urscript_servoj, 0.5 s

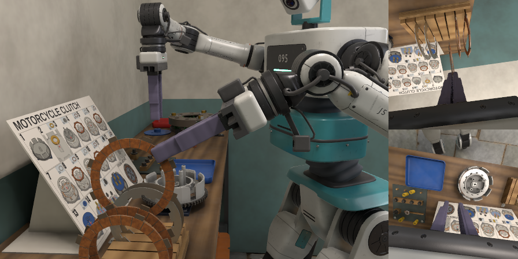R joints 106 20 -89 82 -76 99 -95, 488 -71 1040, 0 0 -100, 38 93 0, 26. L joints 9 60 12 116 73 -59 -3, 556 355 1049, 82 -34 -47, 38 92 0, 2. Torso joints 343. Base. Camera 657 900 1196, -27 -94 -20, -96 28 -2
servoj([1.8492, 0.3425, -1.5528, 1.4244, -1.3255, 1.7192, -1.6519]) # right
rq_move(203) # right
servoj([0.1589, 1.0412, 0.2135, 2.0268, 1.2673, -1.0342, -0.0522]) # left
rq_move(251) # left
set_torso([0.343])
set_base([0.000, 0.000, 0.0000])

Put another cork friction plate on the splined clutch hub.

servoj([0.4833, 1.0934, 0.0417, 1.9512, 1.5239, -1.2179, 0.2029]) # left
rq_move(255) # left
set_base([0.000, 0.000, -0.0001])
